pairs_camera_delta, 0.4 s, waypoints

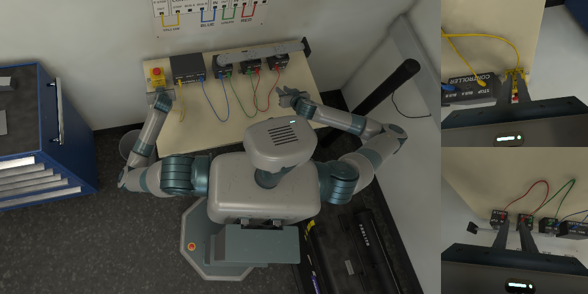R 294 -277 1465, -23 -48 85, -97 18 -16, 28. L -301 -288 1513, -22 -41 88, -97 18 -15, 13. Base. Camera 1395, 8 -35 -93

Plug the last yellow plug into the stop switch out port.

R: position x=+0 y=+0 z=+0 rotation rx=+0.0 ry=-0.1 rz=+0.0 | L: position x=-2 y=-12 z=+4 rotation rx=+0.1 ry=-0.1 rz=+0.1 grip=-13 | base forward=+0 left=+0 turn_left=+0.0
